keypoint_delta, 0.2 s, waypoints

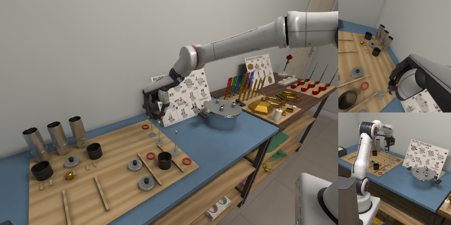R -53 382 632, -2 100 0, -94 -2 34, 17, tips 22 43 177, 34 84 178, 8 81 178, -14 61 80, -31 59 72. Base. Camera 571, 1 50 86, 100 -2 0

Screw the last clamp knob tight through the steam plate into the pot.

R540485525488499504518500499t500514497i499494498m501494497r500500500l501500500 B500500500
